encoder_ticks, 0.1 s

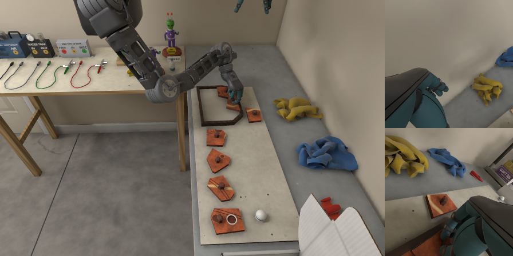R joints 29 14 -57 90 -6 -107 100, 498 -105 50, -2 -4 -100, 60 -80 2, 9, tips 15 33 124, 23 56 125, 7 59 125, -10 43 56. L joints 89 23 -74 105 57 -97 75, 532 3 412, 0 0 -100, -100 0 0, 96, tips 15 12 123, 21 -106 124, 4 -106 125, -13 -107 122. Torso joints 595. Base. Camera 362 -1014 762, -4 71 -71, 100 6 0
2380,2205,1400,3076,1983,825,3184,9,15,33,124,23,56,125,7,59,125,-10,43,56,3065,2312,1204,3239,2692,940,2896,96,15,12,123,21,-106,124,4,-106,125,-13,-107,122,595,0,0,2048

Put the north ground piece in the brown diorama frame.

2381,2202,1400,3068,1981,830,3185,0,16,45,120,23,52,123,6,50,121,-10,43,56,3065,2312,1204,3239,2692,940,2896,96,15,12,123,21,-106,124,4,-106,125,-13,-107,122,595,0,0,2048
